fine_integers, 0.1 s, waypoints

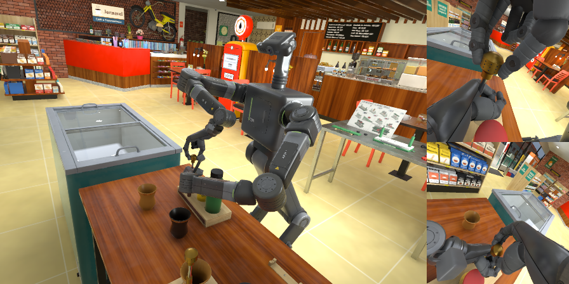R 370 13 233, 7 4 -100, 71 -71 2, 17, tips 5 30 123, 25 60 125, 9 65 126, -10 43 56, -22 42 51. L 314 -14 119, -79 -34 -51, -38 92 -2, 0, tips 35 -65 102, 21 -42 63, 5 -40 64, -10 -38 58, -26 -37 56. Base. Camera 705 893 703, -40 -83 -38, -91 39 10
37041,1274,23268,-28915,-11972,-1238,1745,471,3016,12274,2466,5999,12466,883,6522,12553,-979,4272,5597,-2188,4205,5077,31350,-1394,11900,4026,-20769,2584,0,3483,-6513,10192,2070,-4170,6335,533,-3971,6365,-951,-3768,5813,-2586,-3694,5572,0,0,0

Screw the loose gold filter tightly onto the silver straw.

37006,973,23248,-30072,-8816,-1093,134,2371,6316,10874,2135,4722,11987,483,4422,11553,-990,4298,5595,-2154,4206,5066,31431,-1144,10705,4015,-21053,2845,0,3523,-6641,10192,2075,-4166,6325,531,-3964,6360,-858,-3873,5856,-2990,-3923,5008,-6,-5,-2
